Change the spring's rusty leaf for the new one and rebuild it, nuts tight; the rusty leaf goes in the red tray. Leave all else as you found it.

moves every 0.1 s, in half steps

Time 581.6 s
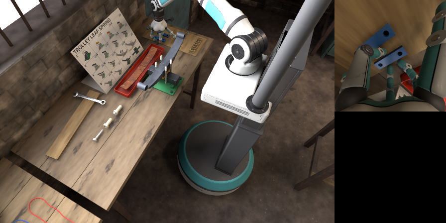C557 R481761569500600500454500411038t500473647i613463629m516522647r484522646l387464629e529635505

Rt500508500m495493500r505494500
Rt500510500m493491500r506492500
Rt500503499m498498499r501498499
R502500499t500507496i496501503m496495496r503495497l504501504
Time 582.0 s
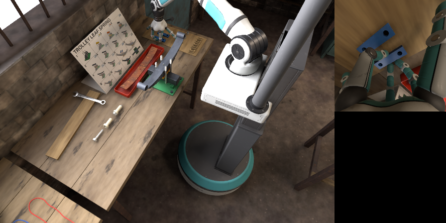C557 R481760569500600500454500411025t500479647i613463629m512517647r488517646l387464629e529635505

Rt500512492i494502505m494491493r506492494l506502505
Rt500514492i494502505m493490493r506491494l506502505
Ri494502505m494490494r506491495l506502505
Ri494502505l506502505
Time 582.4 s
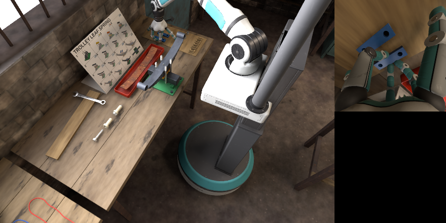C557 R481761570500600500454500411022t500481645i606466635m510516645r490516645l394466635e529635505

Ri494502505m495490495l506502505
Ri494502504l506502504
Ri494502504m496490495r504491495l506502504
Ri493502504l506502504
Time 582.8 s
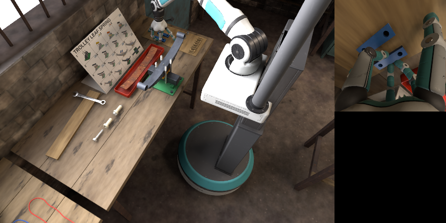C557 R481761569500600500454500411022t500481645i599468640m510516645r490516645l401468640e529635505

Ri493502504l506502504
hold
R502494499i495502503m496489495l502501501
R502488499
